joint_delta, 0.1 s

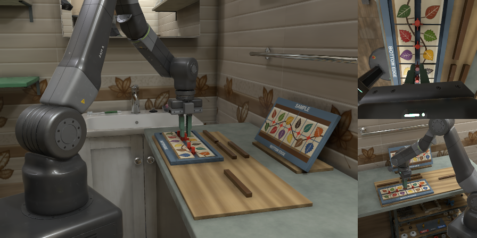R joints -18 38 88 0 54 -50, 546 93 911, 0 0 -100, 93 -37 0, 11. Torso joints 440. Base. Camera -188 -773 1215, 62 76 -22, 77 -63 -1

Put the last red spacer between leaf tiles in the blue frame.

R501509503500488461498 B500500500
